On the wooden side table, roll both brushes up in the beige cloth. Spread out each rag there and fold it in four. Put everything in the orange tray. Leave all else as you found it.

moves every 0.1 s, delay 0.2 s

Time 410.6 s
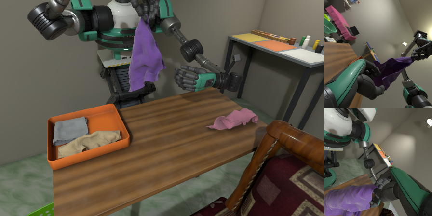C535 R484535430524597509556479580000t515542623i520555625m504555625r487550621l473552610e400540432 L515582430415483551551499586032t515477624i521430626m504429625r487429622l472427609e536587503

hold
hold
hold
hold
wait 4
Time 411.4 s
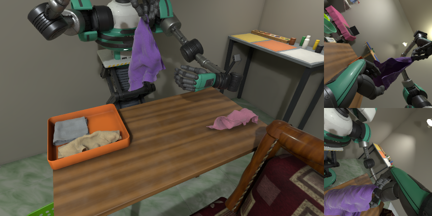C535 R484535430524597509556479580000t515542623i520555625m504555625r487550621l473552610e400540432 L516582430415483551551499586032t515477624i521430626m504429625r487429622l472427609e536587503

hold
hold
hold
hold
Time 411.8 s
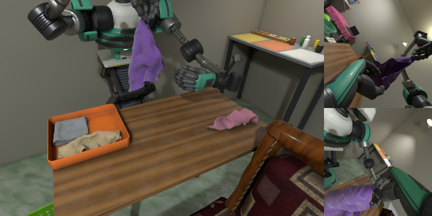C535 R484535430524597509556479580000t515542623i520555625m504555625r487550621l473552610e400540432 L515582430415483551551499586032t515477624i521430626m504429625r487429622l472427609e536587503

hold
hold
L497500501500496501500m500501500r500501500
L493500504500492502500t500501500i500501500l500501500
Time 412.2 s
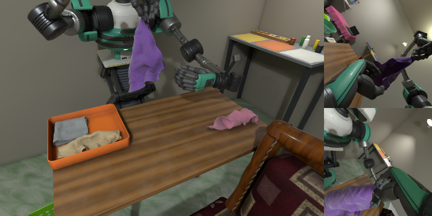C535 R484535430524597509556479580000t515542623i520555625m504555625r487550621l473552610e400540432 L515582430415483551551499586032t515477624i521430626m504429625r487429622l472427609e536587503

L489501506501490502500t500496499i500503499
L487499507501489503500t500499500i500501500m500501500r500501500e503532533
L486500506501489503500t500497500i500502500
L486500506501489503500t500501501i500499500m500501500r500501500l500501500
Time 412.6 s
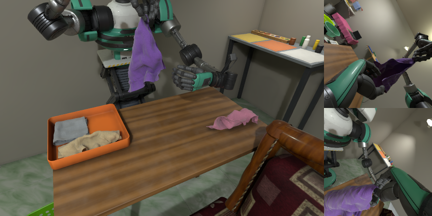C535 R484535430524597509556479580000t515542623i520555625m504555625r487550621l473552610e400540432 L511581431410480540540500592029t515475624i521432625m504430625r487430622l472428609e537598513

R500499500 L485499505501490503500t500498500i500501500m500501500
L484499506501492502500t500500501r500501500l500501500
L484498505501493502500t500497500i500502500m500501500
L484497504500494502500t500501500i499500500r500501500l500501500
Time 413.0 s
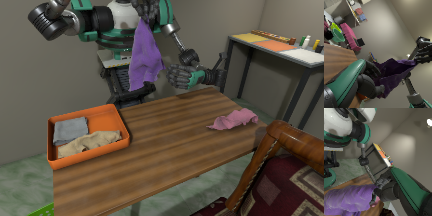C535 R484535430524597509556479580000t515542623i520555625m504555625r487550621l473552610e400540432 L505581432407476527527500596028t515474624i521432625m504431625r487431622l472429609e536607524

L485498503500495502500t500499500i500501500m500501500r500501500
L488498503500496501500i500499500
L493499502i501500500
hold
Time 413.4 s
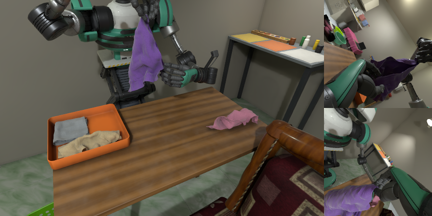C535 R484535430524597509556479580000t515542623i520555625m504555625r487550621l473552610e400540432 L499580434405474519520501598026t515474625i521433625m504432625r487432622l472430609e533611529

hold
Lt500501500
hold
hold
Lt500499500m500501500r500501500l501501500
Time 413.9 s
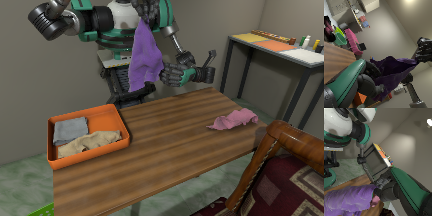C535 R484535430524597509556479580000t515542623i520555625m504555625r487550621l473552610e400540432 L499580434405474519519500598026t515474625i521433625m504432625r487432622l472430609e533612530

Lt500498500r500503500l501504500
Lt501493499i499503500m500501500r500503500
Lt500497500m500503500l500502500
Lt500497500i500501500m500501500l500501500
Lt500494498i500503499m500503499
Lt499500500i500501500m500501500r500501500
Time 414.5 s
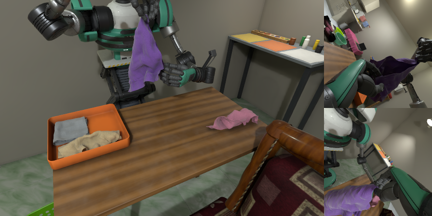C535 R484535430524597509556479580000t515542623i520555625m504555625r487550621l473552610e400540432 L499580434405474519519500598020t515469624i521435625m504435625r487435622l473433609e533612530

Lt500501500i500499500m501500500r500504500l500503500
Lt500499500i500501500m501500500
Lt500499500i500502500m500502500
Li500501500m499500500r500502500l500503500
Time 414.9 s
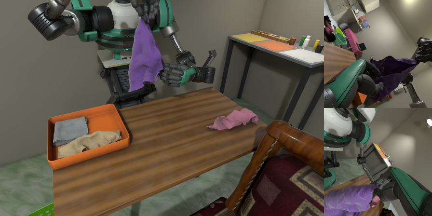C535 R484535430524597509556479580000t515542623i520555625m504555625r487550621l473552610e400540432 L499580434405474519519500598018t515468624i521435625m504436625r487437622l473435609e533612530

Lt500496499i500502500m499501500r500502500
Lt500500501m500502500r500499500l500500499
Lt500499500i500501500m500501500r500499500l500499500
Lt500496499i500503500m500502500r500501500l500501500
Lt500498500i500504500m500504500r500503500l500503500
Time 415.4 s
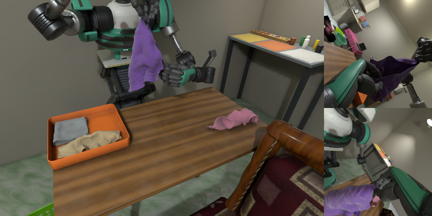C535 R484535430524597509556479580000t515542623i520555625m504555625r487550621l473552610e400540432 L499580434405474519519500598013t515466624i521438625m504438625r487439622l473437609e533612530

Lt500501500i500499500m501500500
Lt500498500i500501500m500501500l500501500
Lt500500501i500502500m500502500
Lt500499500i500502500m500501500
Lt500495498i500504499m500502499r500504500l500504500
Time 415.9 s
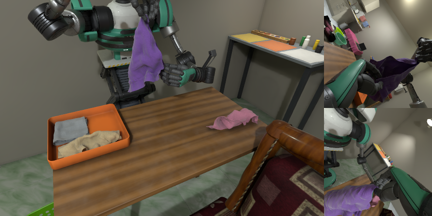C535 R484535430524597509556479580000t515542623i520555625m504555625r487550621l473552610e400540432 L499580434405474519519500598010t515464624i521440625m504439625r488442622l472440609e533612530

Lt500496500i500504500m500504500r500505500l500505500
Lt500498501r500505500l500505500
Li500503501m500504501r500506500l500505500
Lt500497500i500504500m500505500r500505500l500505500
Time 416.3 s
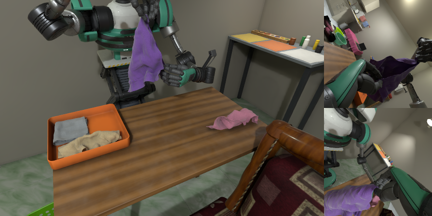C535 R484535430524597509556479580000t515542623i520555625m504555625r487550621l473552610e400540432 L499580434405474519519500598001t515460623i521445625m504443625r487446622l472444609e533612530

Lt500495500i500506500m500505500r500505500l500505500
Lt500494500i500507499m500505500
Lt500493499i500507498m500505499
Lt501495498i500505498m500502499
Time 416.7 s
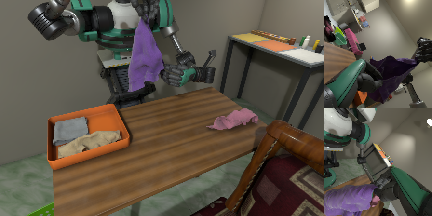C535 R484535430524597509556479580000t515542623i520555625m504555625r487550621l473552610e400540432 L499580434405474519519500598000t515460625i521447626m504448626r487452622l472450609e533612530

Lt501489496i499506498m500503498
Lt502484495i499508497m500504498
Lt502482495i499508497
Lm501504498
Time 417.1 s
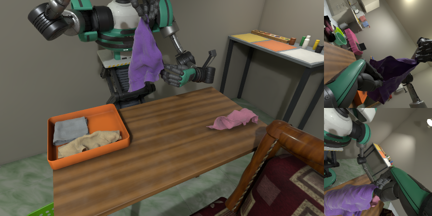C535 R484535430524597509556479580000t515542623i520555625m504555625r487550621l473552610e400540432 L499580434405474519519500598000t514461625i521450626m504450626r487453622l472451609e533612530

hold
Lm501505498
hold
hold
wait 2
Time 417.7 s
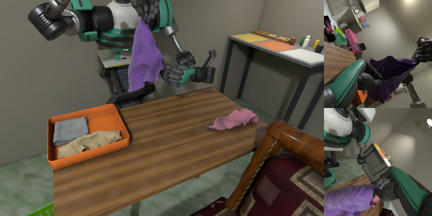C535 R484535430524597509556479580000t515542623i520555625m504555625r487550621l473552610e400540432 L499580434405474519519500598000t514460626i522450626m504449626r487453622l472451609e533612530

R500501499500503501500 L502499501500499499500
R499503498500507501500e490499500 L504499501
R499505497501511501500 L507499502499499498500
R499505496501512501500 L508499502499498497500
R499506495501513501500 L509498502499498496500
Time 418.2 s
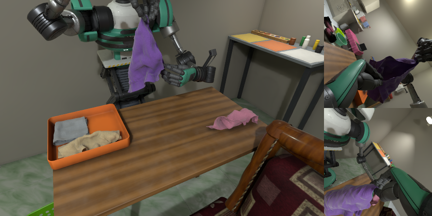C535 R484536429523597507561480576000t515542623i520555625m504555625r487550621l473552610e397540432 L500580434405475518519500598000t514460626i522450626m504450626r487453622l472451609e534612530

R499507494501515501500 L510499502499497495500
R499508493501516501500 L510498501499497495500
R500508493501516500500 L510498501498497494500
R500508493502517500500 L511498501498497494500
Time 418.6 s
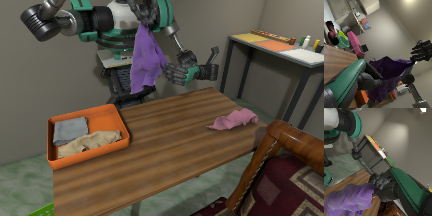C535 R484539427522597505575480562000t515542623i520555625m504555625r487550621l473552610e391541432 L504580434403481515515501599000t514460626i522450626m504450626r487453622l472451609e536610532

R499508492502517501500e482501503 L511498500498496494500
R500509492502517501500e484499503 L511498500499496494500
R500509492501517501500 L510498500499496493500
R500509492502516500500 L510498500499496493500
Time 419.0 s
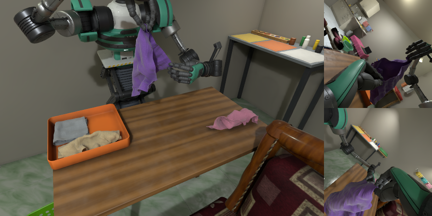C535 R484542424522597502587479545000t515542623i520555625m504555625r487550621l473552610e386542433 L508580434401489511511502599000t514460626i522450626m504450626r487453622l472451609e539609533

R500508492502516500500 L509498499498496493500
R500509492502515500500 L509497498498496493500
R500510491501515500500 L509497497498495492500
R500510490501515500500 L510497497499495491500
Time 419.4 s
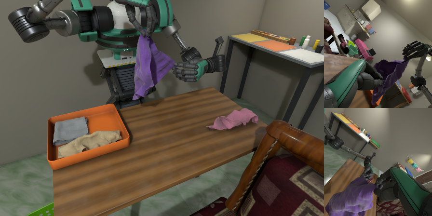C535 R484546420521598500596479521000t515542623i520555625m504555625r487550621l473552610e380543434 L512580434400499505505504600000t514460626i522450626m504450626r487453622l472451609e542607534

R501510490502515500500 L509497497499494491500
R501510490502514500500 L509497496498494491500
R501511489502514500500 L510496495498493490500
R501512488502515500500e495498502 L510496494498492489500
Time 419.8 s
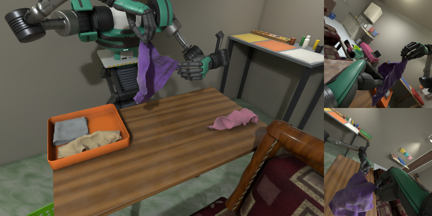C535 R484550416521598498598479500000t515542623i520555625m504555625r487550621l473552610e377544435 L516579432401512497498505600000t514460626i522450626m504450626r487453622l472451609e546604535

R501512488502515499500e495498502 L510496493499492489500
R501511488501515499500e495498502 L509496493499492489500
R502512487501515499500 L510496493499492488500
R502511487502514499500 L509495492499491488500
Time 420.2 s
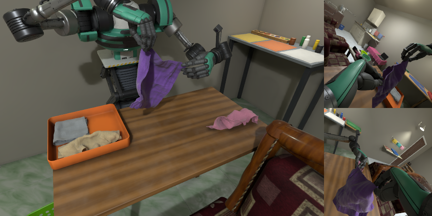C535 R484555411520598496596479479000t515542623i520555625m504555625r487550621l473552610e375543436 L520578429404526487489508599000t514460626i522450626m504450626r487453622l472451609e549601536

R503511487502514499500 L509495491500491488500
R503511488502515499500 L507495491500492488500
R504511488501515499500 L508495491501492487500
R504510487501516499500 L507495489501492487500
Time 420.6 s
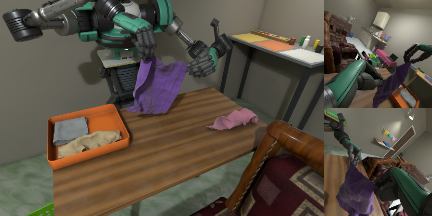C535 R485559406520598495590479462000t515542623i520555625m504555625r487550621l473552610e375544436 L524577426411539477480512597000t514460626i522450626m504450626r487453622l472451609e552598537

R505510486502516498500 L507495488502491486500
R506511485502517498500 L507495487503491485500
R506511484502518498500 L507494486503490484500
R506511483502518498500e512497497 L507493485503490484500
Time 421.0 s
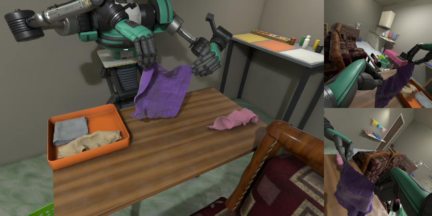C535 R487564400521598493578479440000t515542623i520555625m504555625r487550621l473552610e378544435 L528576420425557467470515594000t514460626i522450626m504450626r487453622l472451609e556591534

R507511483501518498500 L507493485503490484500
R507509484501517498500 L507494485504491485500
R506509486501515498500 L507495486504492487500
R505508488501513498500 L505495488503493489500
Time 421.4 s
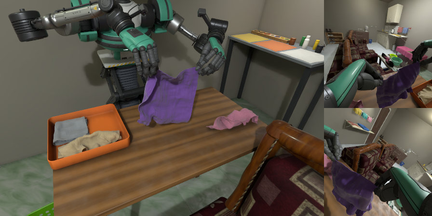C535 R490568393521597491562479424000t515542623i520555625m504555625r487550621l473552610e382544434 L531574415442572462462518591000t514459626i522450626m504450626r487453622l472451609e558586530

R504506490500510498500 L504495491503494491500
R503502494500506499500 L502497495502496494500
R501500498
hold
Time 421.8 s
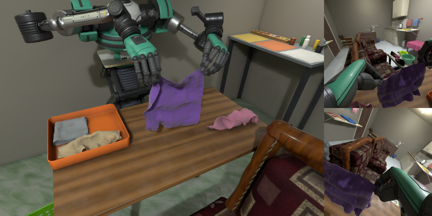C535 R492572388522597488546479413000t515542623i520555625m504555625r487550621l473552610e387544433 L534572409460582460456520587000t514459626i522450626m504450626r487453622l472451609e557581522

hold
hold
hold
hold
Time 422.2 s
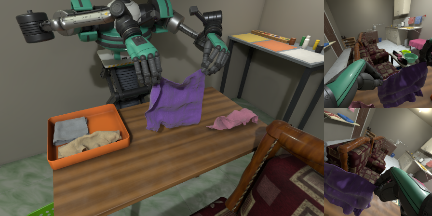C535 R492572388522597488545479413000t515542623i520555625m504555625r487550621l473552610e387544433 L534572409461583460455521587000t514459626i522450626m504450626r487453622l472451609e557581522

hold
hold
hold
hold
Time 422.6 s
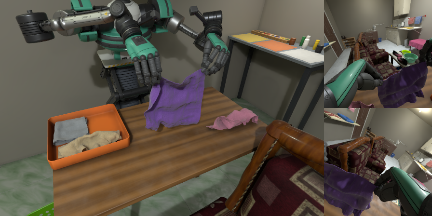C535 R492572388522597488545479413000t515542623i520555625m504555625r487550621l473552610e387544433 L534572409461583460455521587000t514459626i522450626m504450626r487453622l472451609e557581523

hold
hold
hold
hold
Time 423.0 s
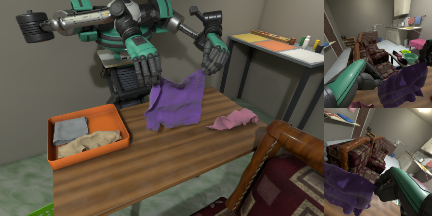C535 R492572388522597488545479413000t515542623i520555625m504555625r487550621l473552610e387544433 L534572409461583460455521587000t514459626i522450626m504450626r487453622l472451609e557581523

hold
hold
R495500507 L496499507
R490500514501500501500 L491499514501500499500
R485500520 L488499521502500499500
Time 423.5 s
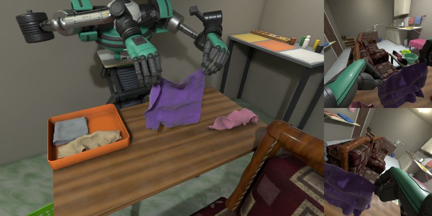C535 R492572388522597488545479413000t515542623i520555625m504555625r487550621l473552610e387544433 L534572410461583460455521587000t514459626i522450626m504450626r487453622l472451609e557581523

R484499523502500501500 L486499524503500499500e507498513
R482500524502501502500 L485500527503500499500
R482499526502500502500e483496505 L484500528503500499500
R481500528502500502500e481496506 L484500529503500499500
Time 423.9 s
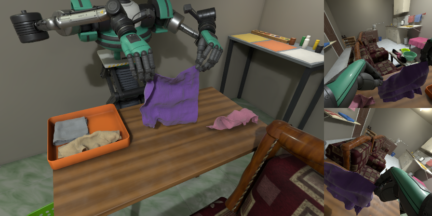C535 R485572397520597490545482412000t515542623i520555625m504555625r487550621l473552610e380545434 L529572419462585463455519588000t514459626i522450626m504450626r487453622l472451609e560581528

R481500529502500502500e483498506 L484499529504500499500
R482500528502500501500e485499506 L483498529504500499500
R483501527502500502500e485498506 L484500529504500500500
R483503527503500502500 L485502529503500500500
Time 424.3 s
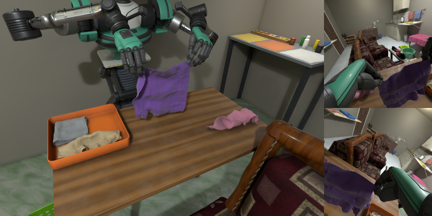C535 R478572408518598492545484412000t515542623i520555625m504555625r487550621l473552610e373544437 L522572431464587466455516588000t514459626i522450626m504450626r487453622l472451609e562581534

R484502528503500502500 L486501528503500500500
R484505530503500502500 L485504530504500500500
R484506530503500502500 L484505530504500500500
R485507528502500502500 L485506529504501500500
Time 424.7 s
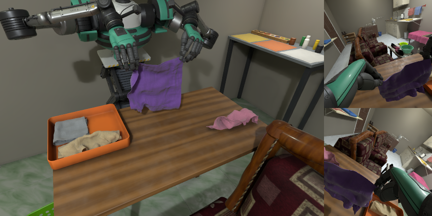C535 R471574420516599495545488411000t515542623i520555625m504555625r487550621l473552610e367544439 L516573443464588469455512588000t514459626i522450626m504450626r487453622l472451609e563581539

R486507526502500502500 L486507527503501500500
R488507523502500502500 L489506523503500500500
R490506519502500502500 L490505518
R495503510 L494503510502500500500
